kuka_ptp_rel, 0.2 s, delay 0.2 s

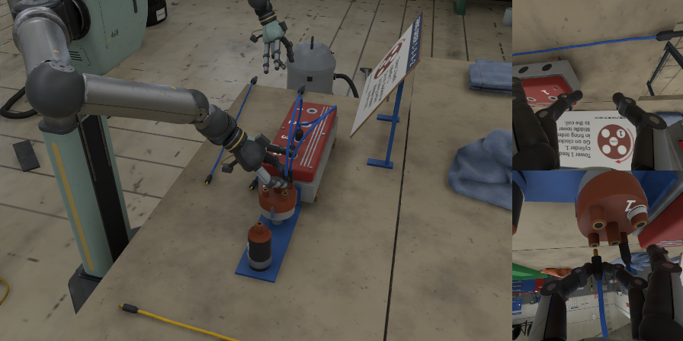R joints 92 54 -116 112 -26 -35 31, 644 -210 972, 70 17 -69, -18 98 6, 8, tips 0 -14 143, 23 78 145, 0 11 146, -23 86 142. L joints 85 91 -92 122 -56 -12 14, 490 420 1004, 47 -10 -88, 22 98 0, 45, tips 0 32 145, 23 -103 129, 0 -31 146, -23 -102 129. Torso joints 798. Base. Camera 865 -1123 1682, -25 77 -59, 95 30 -1

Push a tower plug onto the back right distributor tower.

R: PTP_REL {A1 -0.66, A2 -0.25, A3 -0.18, A4 -0.50, A5 0.90, A6 -0.09, A7 -0.57}
R: GRIP(0.0)
